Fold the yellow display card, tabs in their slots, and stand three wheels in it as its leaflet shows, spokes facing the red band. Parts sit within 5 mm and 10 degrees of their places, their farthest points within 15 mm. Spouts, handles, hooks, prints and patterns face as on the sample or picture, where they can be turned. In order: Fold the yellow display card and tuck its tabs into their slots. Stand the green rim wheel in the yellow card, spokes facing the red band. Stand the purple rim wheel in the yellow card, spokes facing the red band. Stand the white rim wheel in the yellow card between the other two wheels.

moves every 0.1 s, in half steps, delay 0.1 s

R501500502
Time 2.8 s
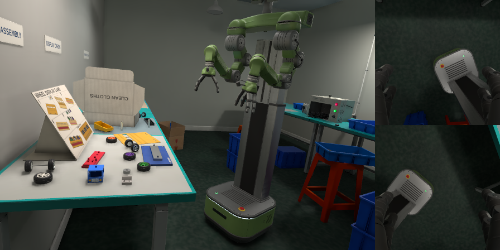C512 R533524640499599485401502516126t518426647i518574647m482574647r482426647e582497697 L584539578488599507477490597126t518574647i518426647m482426647r482574647e647498622

L501500502
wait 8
B502499501
B508498502
B516496505
B524494507
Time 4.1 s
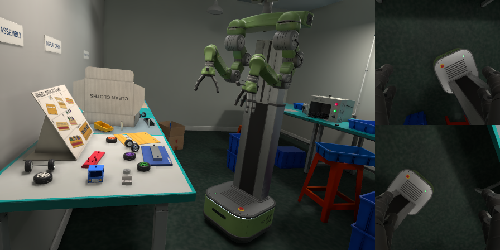C512 R532523639499599485401501516126t518426647i518574647m482574647r482426647e581497696 L583539577487599507477490597126t518574647i518426647m482426647r482574647e646498622

B531493510
B538491511
B544490513
B549488515
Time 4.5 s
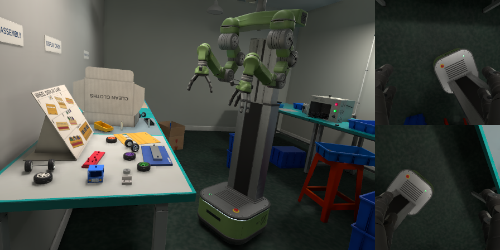C512 R519524630500599485401502513126t518426647i518574647m482574647r482426647e568498689 L572539569487599507474490596126t518574647i518426647m482426647r482574647e635498617

B553488517
B556487517
R499500498 L499500498 B558486518
B560486518
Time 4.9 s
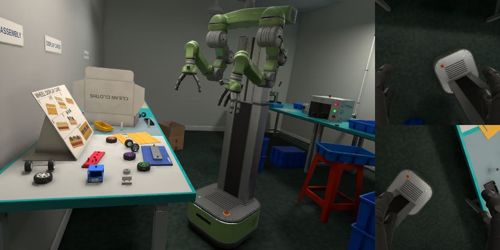C512 R499524614501599485400502508126t518426647i518574647m482574647r482426647e546497676 L555539556487599506469490595126t518574647i518426647m482426647r482574647e617498607

B561486519
B559486518
B557486518
B554487517
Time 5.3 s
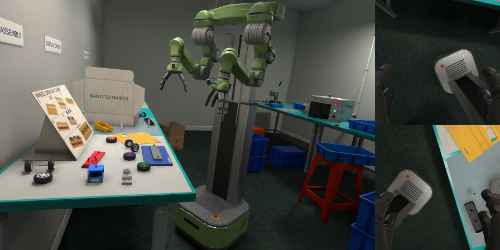C512 R477524595502599485400502502126t518426647i518574647m482574647r482426647e521497660 L536540540487599506464490593126t518574647i518426647m482426647r482574647e596498595

B551489515
B545490514
B540491512
B533492510
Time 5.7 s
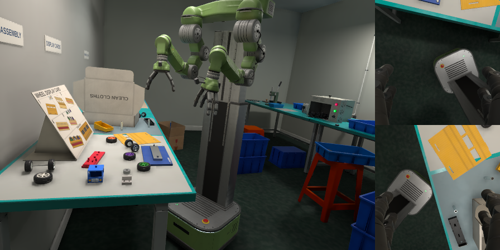C512 R461524578502599485400502497126t518426647i518574647m482574647r482426647e501497645 L523540527487599505460490591126t518574647i518426647m482426647r482574647e579498584

B526493508
B519495506
B512497504
hold
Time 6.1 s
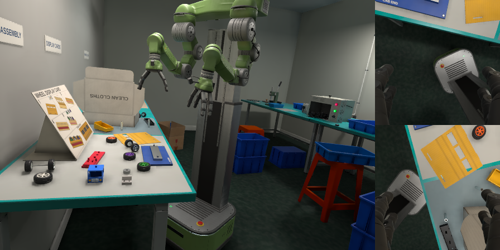C512 R453524570503599485400502495126t518426647i518574647m482574647r482426647e491497637 L516540520487599505458490590126t518574647i518426647m482426647r482574647e570498577

hold
R502502499499490503500t500501500i500499500m500499500r500501500 L492502511502500508500 B500500500
R497508495500476504500t500507500i500494500m500494500r500506500 L472508520504500516500
R490518487500458509500t500512500i500488500m500488500r500512500 L445514529509500527500
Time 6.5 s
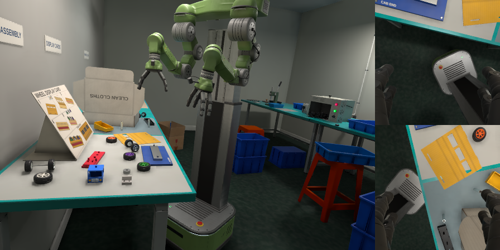C512 R453524570502599485401500489126t518427647i518573647m482573647r482427647e489498636 L515540521482598506458487590126t518574647i518426647m482426647r482574647e569498577

R483526482501442513500t500511500i500489500m500489500r500511500 L422514537509500541500
R481532479501426518500t500508499i500490499m500490499r500510499 L405510544509500552500
R483534478499416519500t500506500i500489500m500489500r500511500 L398506551506500559500
R483534478499412519500t500505500i500489500m500489500r500511500e498508497 L398502555500500562500e518516520
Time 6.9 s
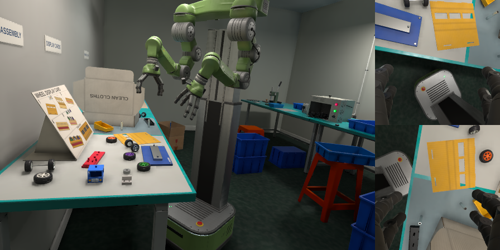C512 R449530565498599486417491445101t518441647i518558647m482558647r482442647e488500633 L496542530453588512465469588126t518574647i518426647m482426647r482574647e572502580

R484536479500410521500t500506500i500488500m500488500r500512500 L402500558497498564500
R483536478498410522500t500507500i500489496m500489496r500511496 L414504560495496560500
R481536479500412521500t500508500i500488491m500488491r500512491 L428508559493496552500
R480536477500412521500t500508500i500487485m500487485r500513485 L438514553490494547500
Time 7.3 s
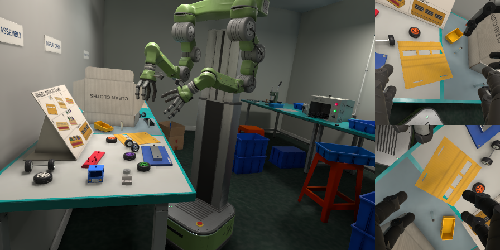C512 R445539560493598484473483405078t518449647i518543645m482543645r482457644e487502632 L474543542421561510480459589126t518574647i518426647m482426647r482574647e582506585

R480536477502412520500t500509496i500489488m500489488r500511488 L449520547487490542500
R480536477504410519500t500509492i500497493m500497493r500503493e498502497 L458526540483486535500e540522466
R481534479507414517500t500509489i500498498m500498498r500502498 L468526532482486529500
R486524483507438512500t500511488 L480520521484488521500
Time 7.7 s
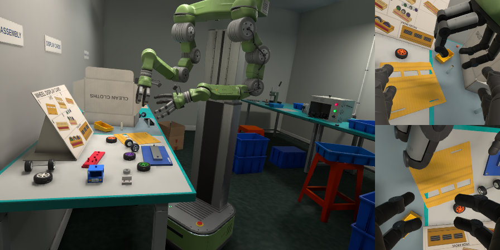C512 R441547555492598481540486409054t518461641i518531631m482531631r482469631e486503630 L463547551407537498483464592126t518574647i518426647m482426647r482574647e592510581

R491514489505460509500t500511497i500490497m500490497r500510497 L488514511489492513500
R494512494504470507500t500497504i500499500m500499500r500501500 L494514506491492508500
R494510494503472505500t500497499 L495510507491492505500
R494510494503472505500t500500494 L492510514492496507500
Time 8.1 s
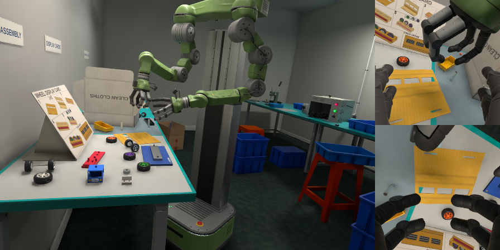C512 R438551552491598483567493426043t518467637i518527630m482527630r482473630e484503627 L460550553405528488480470593126t518574647i518426647m482426647r482574647e593511574

R494510494504472507500t500504496i500496498m500496498r500504498 L492510511492494507500
R491516489508458509500t500498501i500501500m500501500r500499500 L494514510486488508500
R486526483510438513500t500499500i500499500m500499500r500501500e494502490 L495526507480480509500e435450470
R484532479513426515500t500502498i500503501m500503501r500497501e487498477 L497538504476474507500
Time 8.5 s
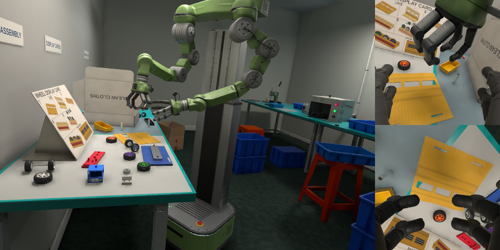C512 R436554550490598485586501449044t518468633i518527630m482527630r482473630e483503625 L459553555404521480475477594126t518574647i518426647m482426647r482574647e585499569

R480534477514418517500e486496476 L505548502472468504500
R480536477514414517500e486494476 L513556499473466501500
R483538478514414517500 L518554499478468501500
R484538479512422514500 L514548501484474500500
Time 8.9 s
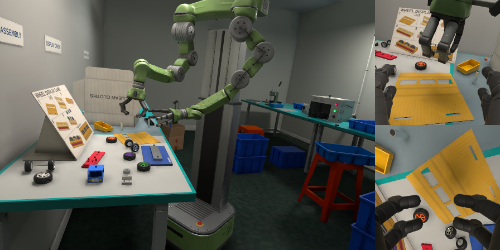C512 R432562545486598489598515510043t518471631i518529631m482529631r482471631e479502619 L460563555411512456455494589126t518574647i518426647m482426647r482574647e570501566

R486544483511434508500 L509542500488482500500
R489544488510452501500 L503532498494488501500
R493544492508472498500 L499524498
R496538497507488496500 L497514499
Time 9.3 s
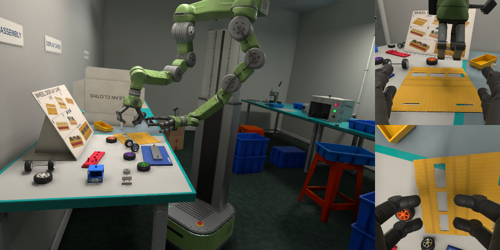C512 R429572541487599491584515552043t518471631i518529631m482529631r482471631e476503613 L462572554417508445444500583126t518574647i518426647m482426647r482574647e560508570

R500528500504496495500
R502516499503500496500
hold
hold
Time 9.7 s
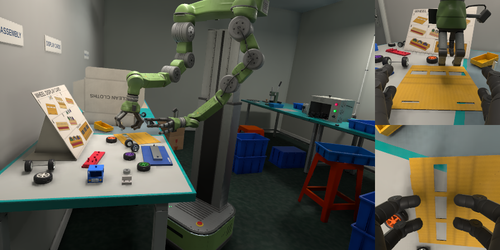C512 R428578540491599494583511555043t518471631i518529631m482529631r482471631e474503610 L461573554417508444444500583126t518574647i518426647m482426647r482574647e558509570

hold
hold
hold
R501500502 L501508497
R501502502499500498500 L500518496501500497500
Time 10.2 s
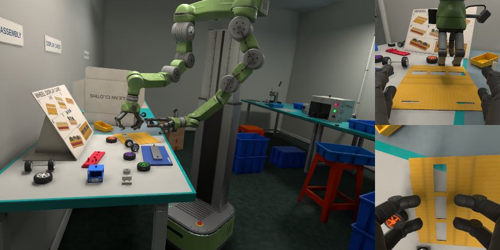C512 R428578541491599494583511555043t518471631i518529631m482529631r482471631e474503609 L461573554417508445444500583126t518574647i518426647m482426647r482574647e558509570

R501502502501500497500 L498528497
R500502500 L498534497
R500504500503500496500 L499532498
R500506500 L500524500
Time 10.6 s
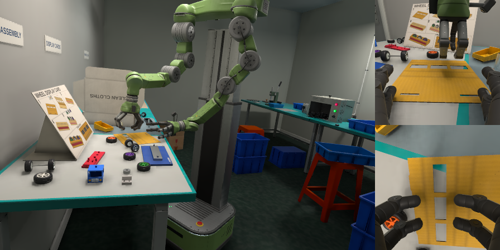C512 R428579541492600495583509555043t518471631i518529631m482529631r482471631e473503609 L461580553417509445444500583126t518574647i518426647m482426647r482574647e555511571

R500506500503498496500 L503516501e493510504
R502506499503498496500 L504510503
R502504499503500496500 L506508506
R500506500502500495500 L508508509
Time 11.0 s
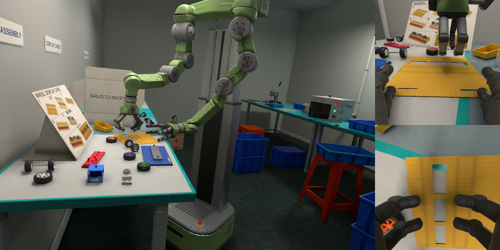C512 R428580540495600497583506556043t518471631i518529631m482529631r482471631e471503607 L460582553417509445444500583126t518574647i518426647m482425646r482573647e552513572

R500508500502500495500 L511508519
R499504498503500496500 L515508531m500502501r500503499
R501504502503500496500 L518508536m500503501r500506498
R501504502 L515506535m500504501r500507497
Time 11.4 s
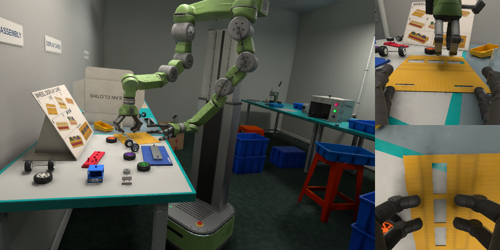C512 R428582540499600499583501556043t518471631i518529631m482529631r482471631e470503605 L462583557417508444444500583126t518574647i518426647m482424646r482569648e552513573

R500502500502500499500 L510504526r500507497
L508504518m500503501r500507497
L506504510r500508497
hold
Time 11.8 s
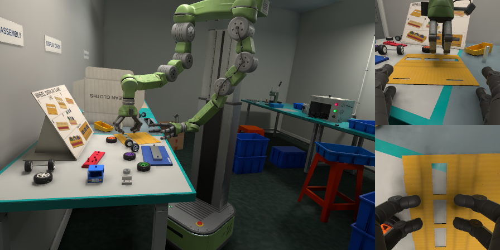C512 R428582540500600500583500556043t518471631i518529631m482529631r482471631e469503603 L463583562417509444444500583126t518574647i518426647m482426646r482572648e552513575

Lr500508497
hold
Lm500503501r500507496
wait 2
R500498504 Lm500503502
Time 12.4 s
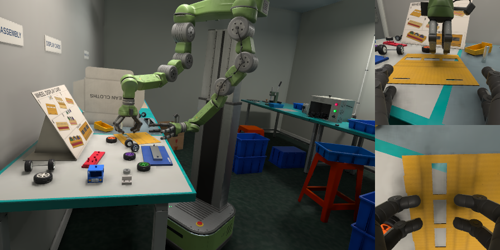C512 R428582540500600500583500556043t518471631i518529631m482529631r482471631e469503603 L463583562417509444444500583126t518574647i518426647m482426646r482574646e552513575

hold
R501498502
Lm500503501r500506498
hold
R497502499t500498500i500502500m500502500r500498500
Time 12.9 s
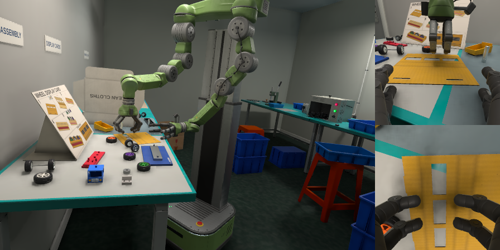C512 R428582540500600500583500556043t518471631i518529631m482529631r482471631e469503604 L463583562417509444444500583126t518574647i518426647m482426647r482575646e552513575

R490504499 L503502505
R482508496 L503498505r500504498
R474512494 L503492505
R470514492 L503490505
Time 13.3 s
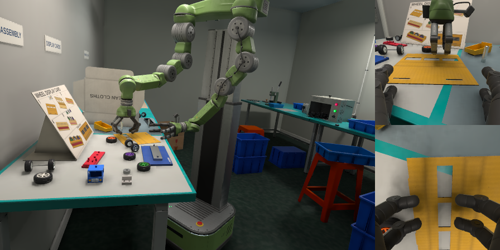C512 R425584539500600500583500556046t518469631i518531631m482531631r482469631e467503602 L464582562417509444444500583126t518574647i518426647m482427647r482577645e552513575

R475518493 L502490503m500499500r500498501
R486520496 Lm500498499r500496502
R495518498 Lr500496502
R500514500 L503498501r500497501
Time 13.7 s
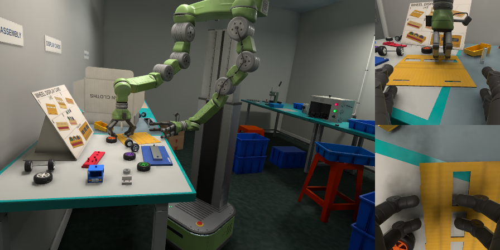C512 R420588538500600500583500556046t518469631i518531631m482531631r482469631e463502598 L464581563417509445444500583126t518574647i518426647m482427647r482576646e553512574

R503510501
R501504502
R501504502
hold
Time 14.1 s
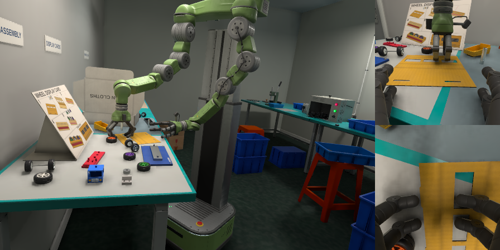C512 R420590538500600500583500556047t518469631i518531630m482531630r482469630e463503598 L464581563417509445444500583126t518574647i518426647m482426647r482574646e553512574

hold
Rt500504500i500495500m500495500r500505500
R503502501500500500500t500509500
Rt500506500
Rt500499500i500499500m500499500r500505500
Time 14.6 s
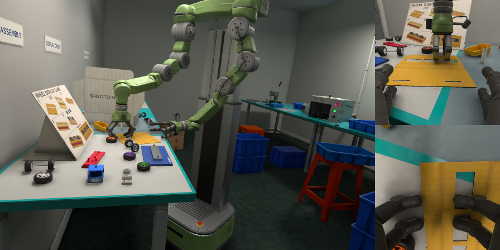C512 R420590537500600500583500556039t518473631i518529630m482529630r482473630e463503597 L464581563417509445444500583126t518574647i518426647m482426647r482574646e553512574

Rt500500499i500497499m500497499r500502499
Rt500502498i500494498m500494498r500504498
Rt500503499i500495499m500495499r500503499
hold
R502500503
R503498505
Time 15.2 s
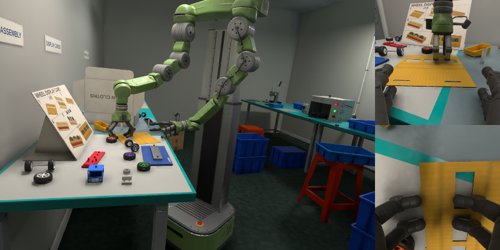C512 R420590538500600500583500556039t518472630i518528630m482528630r482475630e463503597 L464581563417509445444500583126t518574647i518426647m482426647r482574646e553512574

R504498511
R506496519i500495498m500495498r500505498
R509494527
R511496533t500505498i500493498m500493498r500507497
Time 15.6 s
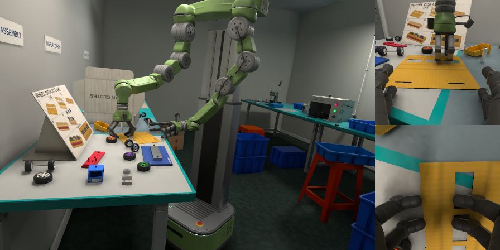C512 R421589541500600500583500556039t518472630i518528630m482527630r482475630e464503600 L464581563417509445444500583126t518574647i518426647m482426647r482574646e553512574

R511498533t500506498i500492497m500492497r500508497
R509500527i500491497m500491497
R505500518t500507497i500490496m500490496r500509496
Ri500489496m500489496r500510496
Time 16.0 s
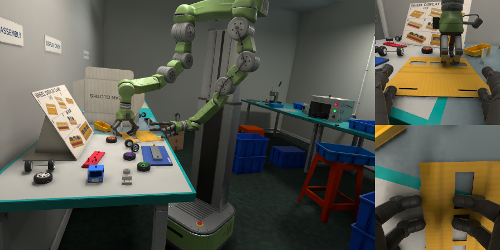C512 R423589547500600500583500556039t518473631i518528630m482527630r482475630e467505606 L464581563417509445444500583126t518574647i518426647m482426647r482574646e553512574

Rt500508497i500488496r500511495
R503498501i500488495m500488495r500512495
Rt500509497i500487495m500487495r500513495
Rt500510496i500486494m500486494r500514494 L500502500
L499508498
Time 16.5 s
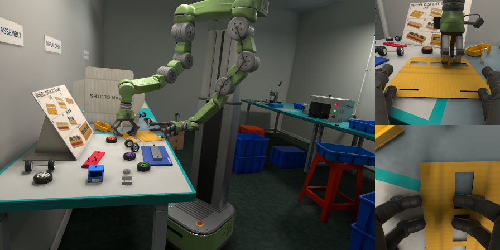C512 R423589547500600500583500556039t518473631i518528630m482528630r482475630e468505606 L464581563417509445444500583126t518574647i518426647m482426647r482574646e553512574

Ri500485494m500485494r500515493 L499512498499502503500
L499512498
R503498501497500504500 L502510499500500500500
R504492503491500512500e522502527 L503510498
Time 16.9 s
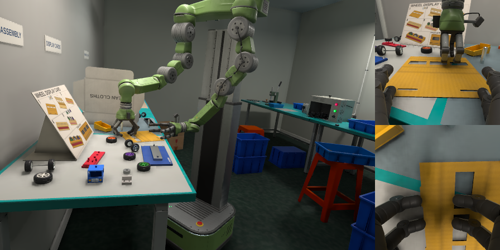C512 R423589547500600500583500556039t518473631i518528630m482527630r482475630e468505606 L463582562417508445445500584126t518574647i518426647m482425646r482573646e552513575

R505484504483502523500 Lr500501500e500504500
R508474507476502534500
R512466509470500544500 Lm500502501
R517462513465500552500
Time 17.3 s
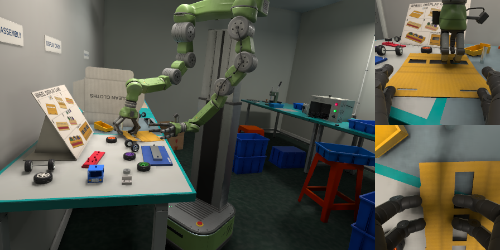C512 R423586547483598489581520554039t518472631i518527630m482527630r482475630e476507616 L463582563417508445445500583126t518574647i518426647m482425646r482573647e552514575

R521462516463502553500
R524464518463502553500 Lm500502501r500501500
R527470519463500553500
R528478521467500548500 Lm500502501r500501500
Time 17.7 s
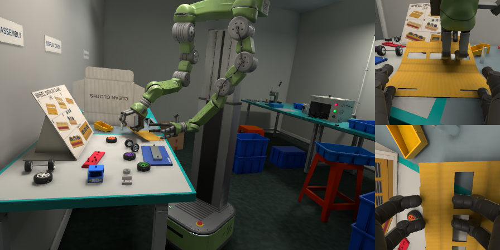C512 R426577549447578466565563543039t518472631i518527630m482527630r482475631e490510639 L463582563417508445445500584126t518574647i518426647m482425646r482574647e552514575

R522484515476498534500
R511494508487498517500 Lm500502501
Lr500502499
R503502501 Lm500503501
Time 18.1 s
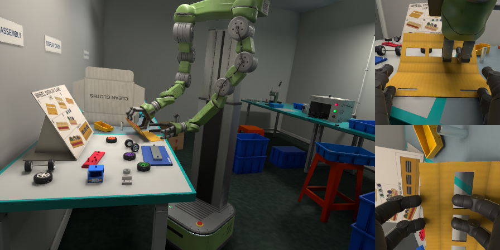C512 R429572552430555453546584530039t518472631i518527630m482527630r482474631e491512651 L463582563417508445445500584126t518574647i518426647m482425646r482573647e552514575

hold
hold
R491500496515502478500t500509496i500488495m500488495r500513494 Lm500503501
R480500488528502456500t500503499i500495499m500495499r500505498
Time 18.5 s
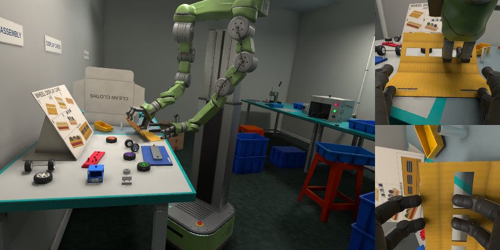C512 R430572552430554453545584530039t518472631i518527630m482527630r482474631e491512651 L463582563417508445445500583126t518574647i518426647m482426646r482574647e552514575

R475504480534500446500t500499500i500501500m500501500r500499500
R475512473537498443500
R478520464539498439500t500497500i500502500m500502500r500497500
R483526461541500438500t500498500r500496500 Lr500501499
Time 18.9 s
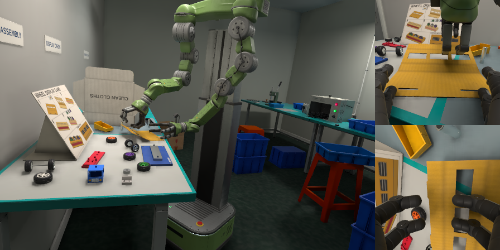C512 R426574549455585471571553547040t518472631i518527630m482527630r482474631e488509634 L463582563417507445445500583126t518574647i518426647m482426647r482574647e552514575

R488524463538500442500t500499500r500497500
R492526470534500446500t500501500
R497526479531500453500
R499522482527500462500 Lr500501500
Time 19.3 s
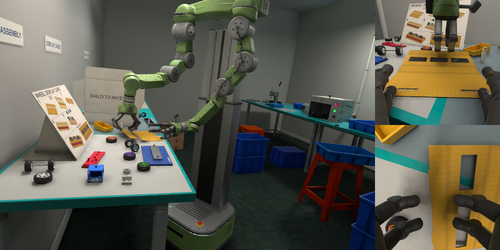C512 R424581542497600497583504555043t518470631i518529631m482529631r482471631e469503606 L463582563417508445445500583126t518574647i518426647m482426647r482574646e552514575

R501516486519500473500
R501508490511500482500
R502504495506500490500
hold
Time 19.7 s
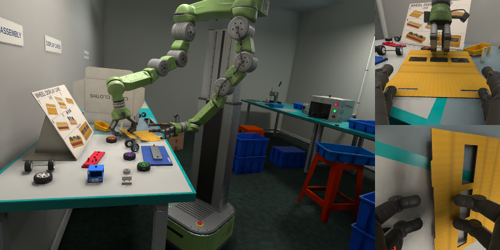C512 R425585539519597512581477554042t518471631i518529631m482529631r482471631e456495589 L463582563417508445445500583126t518574647i518426647m482426647r482575646e552513575

hold
hold
hold
Lm500502501
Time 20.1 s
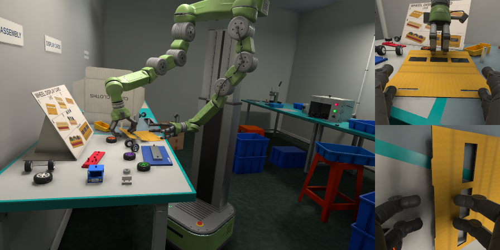C512 R426585539521597513581475554042t518471631i518529631m482529631r482471631e454495588 L463582563417508445445500583126t518574647i518426647m482426647r482574646e552514575

R497500499 Lr500500501
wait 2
R500500500
Lr500500499
R503500501t500505499i500496500m500496500r500504500
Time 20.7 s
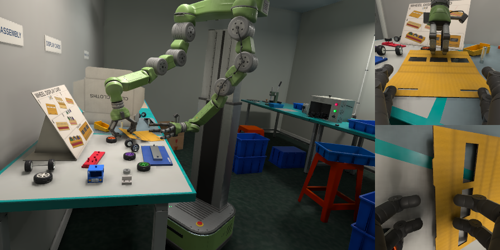C512 R425585539521597513581475554042t518471631i518529631m482529631r482471631e454494587 L463582563417508445445500584126t518574647i518426647m482426647r482574647e552514575

R514500504t500510499i500490500m500491500r500510500 Lr500500499
R521502504503500496500t500503499i500496499m500496499r500505499
R521502500505500493500t500497500i500499500m500499500r500501500
R516502496505500493500t500500501i500496500m500496500r500504500
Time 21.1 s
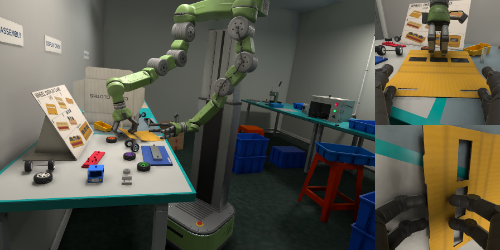C512 R428585539523596514580473553030t518477630i518523630m482523630r482477630e456495588 L463582563417508445445500583126t518574647i518426647m482426647r482574646e552514575

R511502496t500503500
R507502496499500503500t500505500m500495500r500505500e511512508
R503504498490500515500t500505500i500498500e535532538
R504506503482500529500t500503499i500494498m500494498r500506498
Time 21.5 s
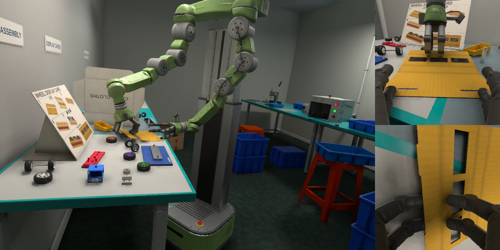C512 R430586538522596515580473553024t518479631i518519630m482519630r482481631e456495587 L463582563417508445445500583126t518574647i518426647m482426647r482574646e552514575

R505500504473502538500t500509495i500484492m500484492r500517491
R507496505470502544500t500511493i500481490m500482490r500520489
R509498508469500547500t500510495i500487495m500488495r500517491 Lr500500501
R511498508468500545500t500504499i500497502m500497502r500509496
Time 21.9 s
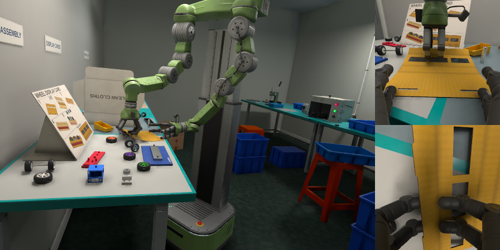C512 R431586538494600496584508554006t518485628i518508624m482508624r482487629e470505603 L463582563417508445445500583126t518574647i518426647m482426647r482574646e552513575

R515500510473500538500t500501500i500502505m500503505r500505497
R521504516480500530500t500500499i500506506m500507506r500504498
R527506519484500525500t500500499i500508506m500508506r500503498
R528508521487500519500t500500499i500508505m500508505r500504498
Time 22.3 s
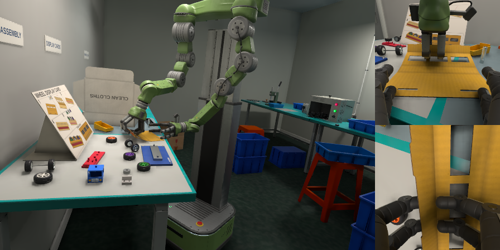C512 R432583539467592478577539550009t518482630i518507626m482508626r482483631e482511620 L463582563417508445445500583126t518574647i518426647m482426647r482574647e552513575

R521510516494500510500t500502499i500507503r500505497
R513512511t500502499i500503501m500504502r500506497 Lm500503501
Rr500506497 Lr500500499
R506510506500498500500m500503501r500506498
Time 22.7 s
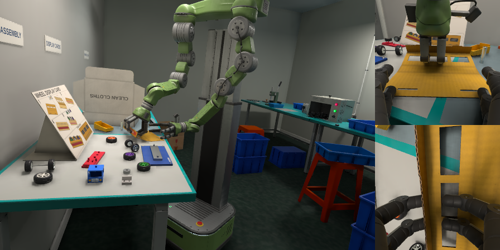C512 R434583540461589474574546548019t518479631i518514630m482513629r482480632e485512627 L463582563417508445445500584126t518574647i518426647m482426647r482574647e552513575

R506508506t500503499i500501500
Rr500506498
R508508507
R512506509499500503500
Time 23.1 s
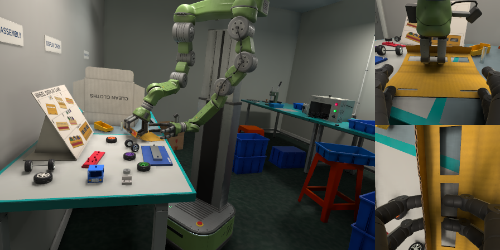C512 R434583540461588473574547548020t518478631i518515630m482514629r482479632e485512627 L463582563417508445445500583126t518574647i518426647m482426646r482574646e552513575

R513506511t500503499
R513508511
R509508508r500507497
Lm500504501
